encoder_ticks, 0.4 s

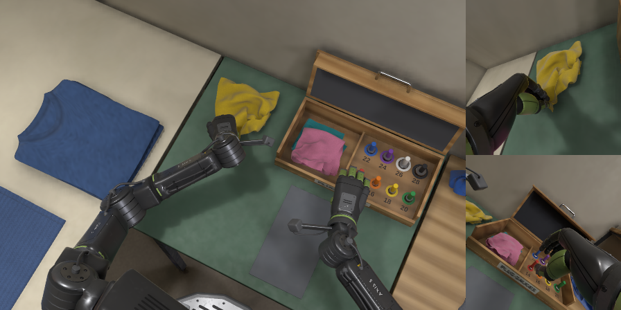R joints 55 53 -68 118 11 -56 68, 556 -168 1004, 47 9 -88, 87 16 48, 31, tips 15 24 124, 21 70 125, 4 70 125, -13 70 122, -27 73 110. L joints 43 15 -44 81 0 -94 70, 587 167 879, 2 4 -100, -80 -60 -4, 0, tips 15 -43 125, 21 -55 126, 5 -44 124, -12 -47 122, -28 -49 110. Torso joints 473. Base. Camera 84 -174 2371, 29 19 -94, 45 -89 -4
2672,2649,1271,3389,2173,1411,2819,31,15,24,124,21,70,125,4,70,125,-13,70,122,-27,73,110,2534,2213,1550,2975,2048,976,2847,0,15,-43,125,21,-55,126,5,-44,124,-12,-47,122,-28,-49,110,473,0,0,2048

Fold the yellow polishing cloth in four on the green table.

2672,2649,1271,3389,2173,1411,2819,31,15,24,124,21,70,125,4,70,125,-13,70,122,-27,73,110,2513,2215,1547,2984,2044,980,2856,0,20,-82,104,19,-33,116,5,-36,119,-12,-47,122,-28,-49,110,473,0,0,2048
